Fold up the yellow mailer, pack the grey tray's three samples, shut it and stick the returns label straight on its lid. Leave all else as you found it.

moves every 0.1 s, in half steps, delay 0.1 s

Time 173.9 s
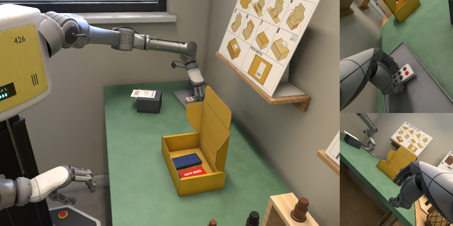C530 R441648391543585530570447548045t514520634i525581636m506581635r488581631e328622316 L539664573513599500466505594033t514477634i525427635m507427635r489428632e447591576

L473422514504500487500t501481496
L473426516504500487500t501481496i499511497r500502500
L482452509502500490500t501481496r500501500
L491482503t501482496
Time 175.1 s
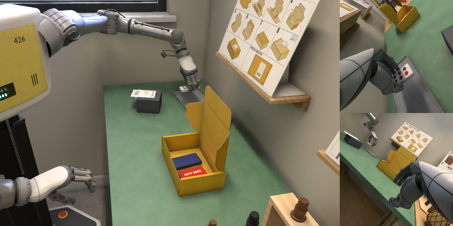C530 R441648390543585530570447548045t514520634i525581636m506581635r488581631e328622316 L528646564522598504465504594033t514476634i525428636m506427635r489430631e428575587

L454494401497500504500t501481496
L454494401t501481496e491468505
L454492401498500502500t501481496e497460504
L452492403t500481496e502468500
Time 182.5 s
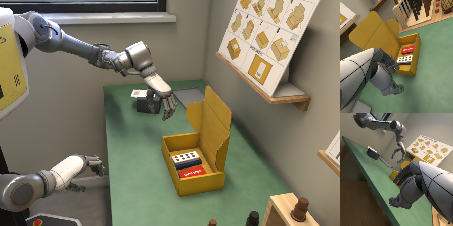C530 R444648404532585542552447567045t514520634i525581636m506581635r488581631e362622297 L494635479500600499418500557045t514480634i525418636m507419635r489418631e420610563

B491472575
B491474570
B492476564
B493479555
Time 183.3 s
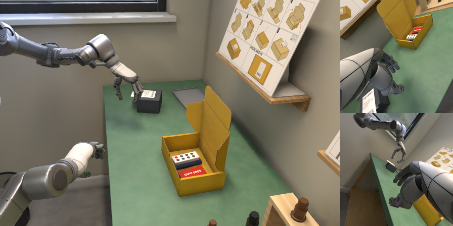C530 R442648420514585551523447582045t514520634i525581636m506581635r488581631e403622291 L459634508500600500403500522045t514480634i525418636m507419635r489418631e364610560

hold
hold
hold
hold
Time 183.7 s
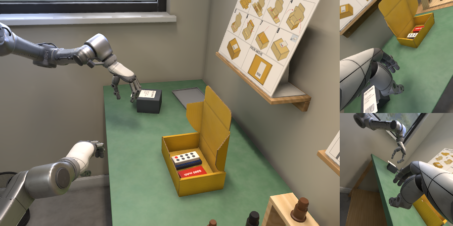C530 R442648421513585551521447582045t514520634i525581636m506581635r488581631e405622291 L458635510500600500402500521045t514480634i525418636m507419635r489418631e361610560

hold
Rt501504501i500505500m500501500
Rt504522500i502525498m500513502r500507501
Rt509550492i503548489m500547499r499528501
Rt514570474i503557477m499568486r496550492
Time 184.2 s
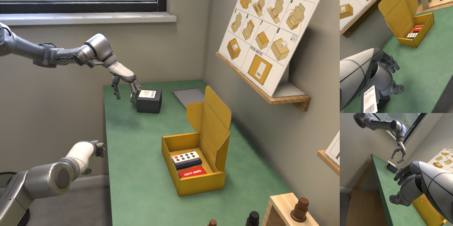C530 R441648421513585551521447582044t516534635i526598635m506590637r488586632e405622291 L458635509500600500402500521045t514480634i525418636m507419635r489418631e361610560

Rt513562466i502546472m499557480r493559477
Rt508534476i501523481m499537475r494543475
Rt502510491i500510490
Rt501504496r499508492
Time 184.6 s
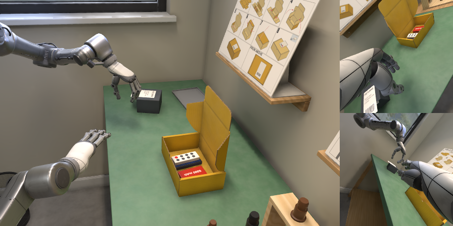C530 R441648421513585551521447582038t529600605i529652608m505658618r482648613e405622291 L458635509500600500402500521045t514480634i525418636m507419635r489418631e361610560

Rt501503497 Lt500499500i500501500r500501500
R522486504500504500500 L513494494496500499500
R557466510500512502500 L537486488490502500500
R585452512497518504500 L556482483486504500500
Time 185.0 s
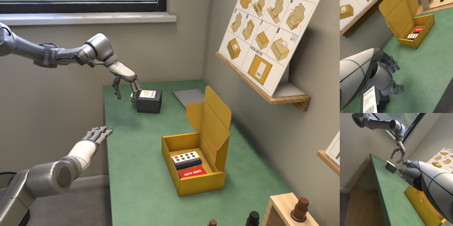C530 R445646421514585551523447582040t530604602i529655604m505665610r481656605e406622291 L460634509500600498402501521044t514479634i525419636m507419635r489418631e362610559

R593450514497520504500 L562480482486504500500
R591448515498520502500 L560480482484502499500
R589448513498520500500 L556478481484502497500
R589446513500520502500 L556478481484504497500
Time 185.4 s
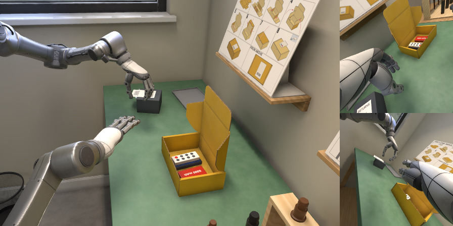C530 R465636424519586547536450579040t530604601i529655604m505665610r481656605e418622298 L473630505499599486403503523044t514479634i525419636m507419635r489418631e373610557

R589446513500520502500 L556478481484504499500
R591448515498520502500 L558480481484502499500
R591448515498520502500 L558480481486502498500
R591448515498520500500 L558480481486502498500
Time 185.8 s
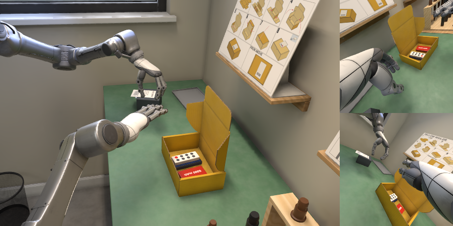C530 R484626427523588543548452573040t530604601i529655604m505665610r481656605e431619306 L485626500499597475403505525044t514479634i525419636m507419635r489419631e384610553

R591446515498520500500 L558480481484502497500
R589448513498520502500 L556480481484502497500
R589448513500520502500 L556480481486502498500
R593456516500518500500 L558480481486502500500
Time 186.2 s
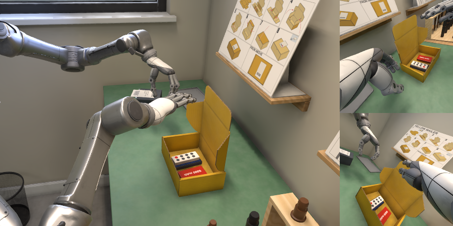C530 R501616430526589538557454568040t530604601i529655604m505665610r481656605e444614315 L497623496499594466404508527044t514479634i525419636m507419635r489419631e395609548

R594466518498516500500 L558480481484504499500
R598482521 L558480481484502497500
R597498525500504498500 L558480481484502497500
R574506519 L541484485490502498500
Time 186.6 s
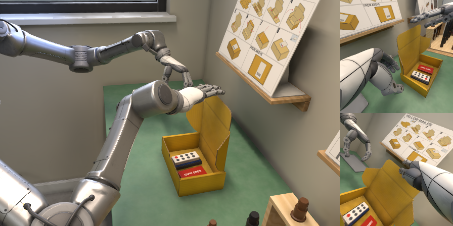C530 R522609433529589535565455562040t530604601i529655604m505665610r481656605e454608326 L509619492498590456405511528044t514479634i525419636m507419635r489419631e406606542

R533504508 L517490493496500499500
hold
hold
hold
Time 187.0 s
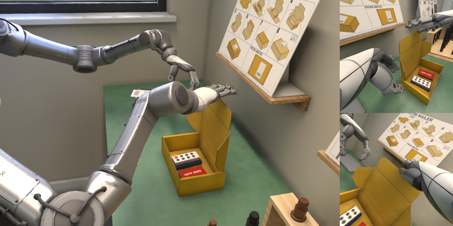C530 R532610436529589535565455561040t530604601i529655604m505665610r481656605e458606331 L515617490497587451405513528044t514479634i525419636m507419635r489419631e410605539

hold
hold
R500500502 L498500500
hold
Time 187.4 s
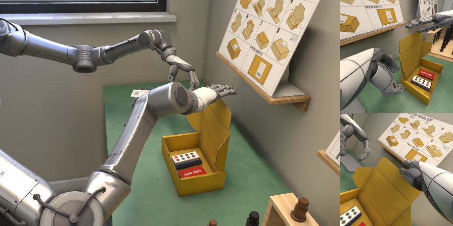C530 R532611436530589535565454561040t530604601i529655604m505665610r481656605e457606331 L515617490498587452405513528044t514479634i525419636m507419635r489419631e410605539

hold
R498500498
R493512495 L498498500
R487524492
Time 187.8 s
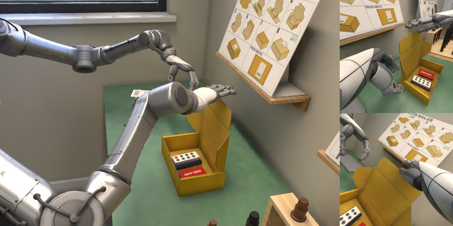C530 R532611436530589535565454561040t530604601i529655604m505665610r481656605e457606331 L515617490498587452405513528044t514479634i525419636m507419635r489419631e410605539

R485526493
R485520495e491510494
R481514495
R475510494501500496500
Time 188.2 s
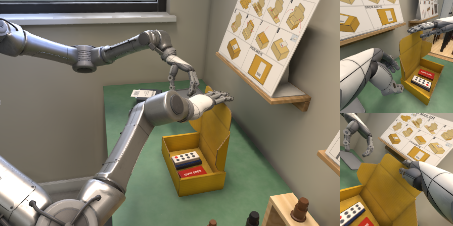C530 R529616435530589535565454561040t530604601i529655604m505665610r481656605e455609329 L515617490498587452405513528044t514479634i525419636m507419635r489419631e410605539

R467510490501500492500
R461512489504500490500i501499501
R459522489505500485500
R459532489506500479500
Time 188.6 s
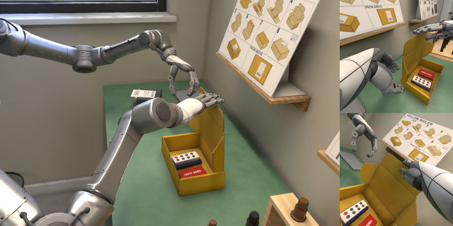C530 R523618433535586537562449560040t530605601i529657603m505665610r481656605e450615326 L515617490498587451405513528044t514479634i525419636m507419635r489419631e410605539

R465542492506500475500i500497503
R475548494506500475500
R481556495504500476500r500500501
R487564496503500480500i500496505r500499502
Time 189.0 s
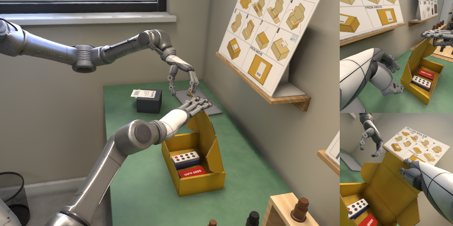C530 R517625432551576541551435557042t530605601i529659599m505667608r481657604e436629326 L515617490498587452405513528044t514479634i525419636m507419635r489419631e410605539

R494570497503500484500i500495507r500498503
R502578500500502490500i500493509m499498503
R510578502499502494500i500492510r500495506
R512564502499502494500i500492510m499497504r500496505
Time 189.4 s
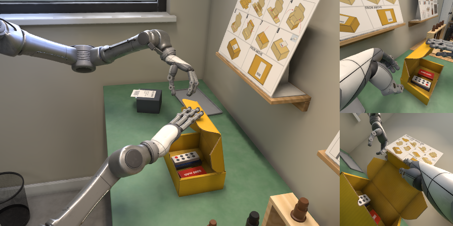C530 R515635431560567544541427555043t530605601i530659599m505667608r481659602e421642331 L515617490498587452405513528044t514479634i525419636m507419635r489419631e410605539

R512554502499500494500i500492509m500499502r500496504
R513550504499500494500i499491509m501500500r500499501
R521548506i499493507m501501498
R527546507500502500500i499495505m501500500
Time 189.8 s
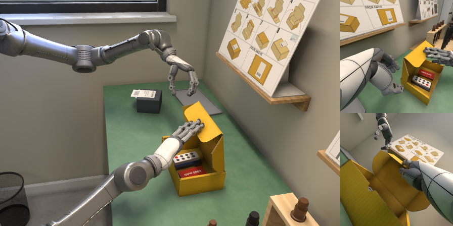C530 R518647432565562545536424554038t530605601i529651608m504666610r481657604e414648338 L515617490498587452405513528044t514479634i525419636m507419635r489419631e410605539

R522532504i499500501m500500499
R506508501i500505495m500499501
R479464492497500506500i500506494m500500499r500496505
R454430486496500511500i500505495m500499500
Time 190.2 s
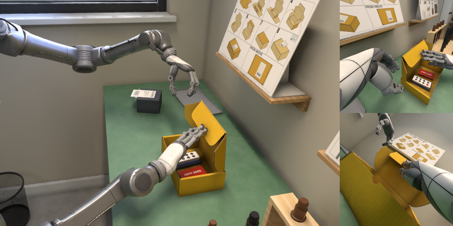C530 R521652433565561545536423553037t530605601i528650610m505666610r481658603e413649343 L515618491498587451405513528044t514479634i525419636m507419635r489419631e410605539

R432416480495500515500m500501498r500497503
R426424481495500515500m500502497r500499501
R449454487496500511500i500500499m500502495r500502498e519474450
R478482496m500500499
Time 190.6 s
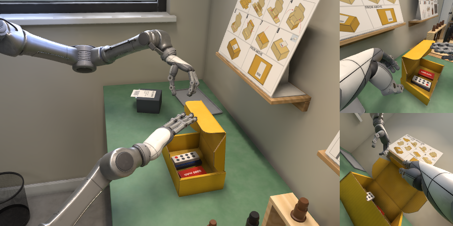C530 R508636429559569542543429555039t530605601i529655605m505663614r481654608e415644329 L515617490498587452405513528044t514479634i525419636m507419635r489419631e410605539

Ri501500500m500501498
R500500500
Ri500500501
hold
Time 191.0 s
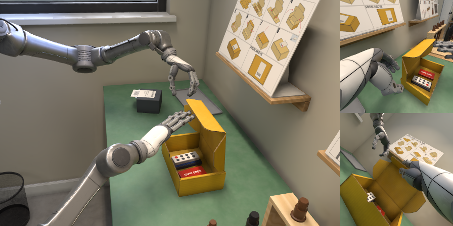C530 R507635429558570542544430556040t530605601i529655604m505665611r481656606e417642326 L515618491498587452405513528044t514479634i525419636m507419635r489419631e410605539

Rt498491509i499494506m500498502
Rt491460529i498482517m500486512r502494506
Rt484423535i497468524m501470520r504482515
Rt482403521i497468521m502461518r506466522
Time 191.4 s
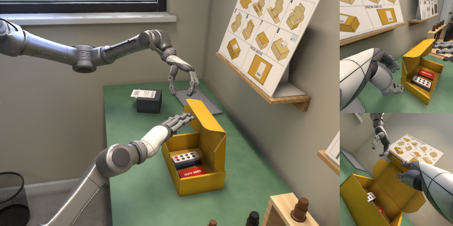C530 R507635429558570542544430556052t525581622i528643617m505656619r482652610e417642326 L515617490498587452405513528044t514479634i525419636m507419635r489419631e410605539

Ri498480511m501467512r505471517
Rt494461496i499488505m500478505r504477510
Rt498483496
hold
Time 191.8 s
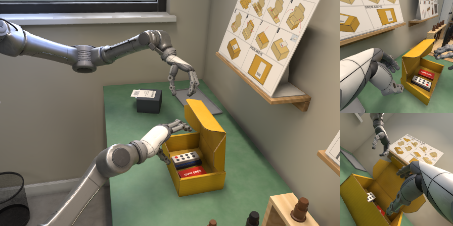C530 R507635429558570542544430556103t510496635i525615634m506615635r488617631e417642326 L515617490498587452405513528044t514479634i525419636m507419635r489419631e410605539

R501496496t500499499i500494501m500497500r500496500
R517488485500496510500t501505500i500491501m500494500r500494500 L505502497
R533478471499494520500t501509501i500489501m500492500r500492500 L513504494
R541474462498494524500t502510500i500490500m500490500r500490500 L517506493
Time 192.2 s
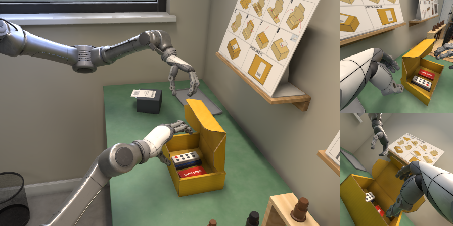C530 R509634427554572543547432556096t510495634i525605635m506609635r489609631e419640324 L516618490498587451405513528044t514479634i525419636m507419635r489419631e411605539

R541472462498494524500t502510500i500490500m500490500r500490500 L517506493
R541470462498494524500t502510500i500490500m500489500r500490500 L515504492
R541472464498494526500t502510500i500490500m500489500r500490500 L515502494
R541472464498494526500t502511500i500489500m500489500r500489500 L515504496
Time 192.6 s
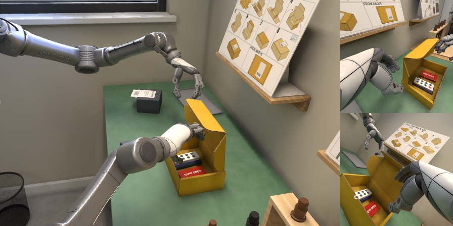C530 R518629419539581544555442559070t512508634i525592635m506595635r489596632e434622312 L520619489497587451405513528044t514479634i525419636m507419635r489419631e414604536

R541472464498494524500t502511500i500495500m500490500r500489500 L515506494500500498500
R541472462498494524500t500503500i500495500m500495500r500495500 L517506493
R541474464498494526500t500502500i500496500m500495500r500495500 L517504495
R541474464498494526500t500502500r500496500 L515504496
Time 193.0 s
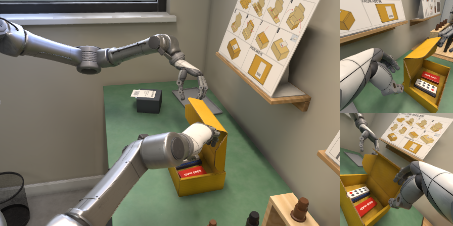C530 R525625413523587544561451562050t513518634i525584635m506585635r489585632e445600304 L524621488498587452405513528044t514479634i525419636m507419635r489419631e417604534

R543474465498494524500t500510499i500495499m500497499 L515506494
R545474465498496524500t502525495i499487497m500493498 L515504494
R545478471498496524500t503534489i498481495m500489497 L515504494
R546488492498494524500t499492501i500505501m500501501e544462552 L515504494
